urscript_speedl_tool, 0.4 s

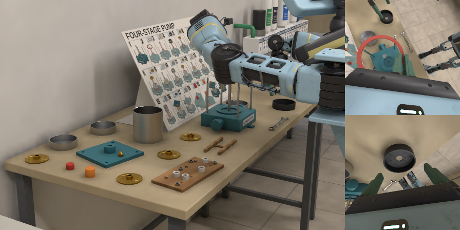R 471 571 2132, 13 90 -42, 96 -1 27, 110. L 230 396 1867, 61 75 26, 40 0 -92, 7. Base. Camera 638, 0 30 95, 100 0 0

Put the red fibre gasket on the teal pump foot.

speedl(in_tool([0.000, 0.000, 0.000, 0.00, 0.00, 0.00]), a=5) # right
rq_move(0) # right
speedl(in_tool([-0.091, 0.010, 0.118, 0.01, 0.01, 0.01]), a=5) # left
rq_move(255) # left
set_base([0.000, 0.000, 0.000])
